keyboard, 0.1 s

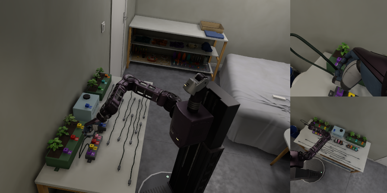R -204 888 842, -5 83 -56, -100 0 7, 0, tips 15 30 90, 16 44 92, 6 38 53, -9 37 47, -18 36 43. Base. Camera 1075, 7 57 82, 99 -12 0

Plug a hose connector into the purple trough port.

> d16 r1 w9 i4
